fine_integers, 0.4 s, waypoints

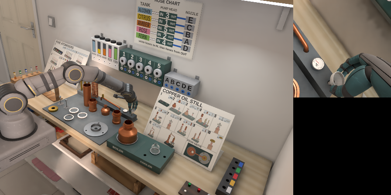R 653 -166 835, -1 0 -100, 98 18 -1, 28, tips 13 18 104, 20 59 105, 5 59 105. Base. Camera -276 -867 1590, 73 48 -49, 59 -81 9
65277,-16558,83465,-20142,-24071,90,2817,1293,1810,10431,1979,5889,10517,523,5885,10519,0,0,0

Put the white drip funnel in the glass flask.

60095,-18163,89860,-21102,-23253,85,1329,1377,2856,10212,1898,5290,10387,512,5387,10382,3,3,0
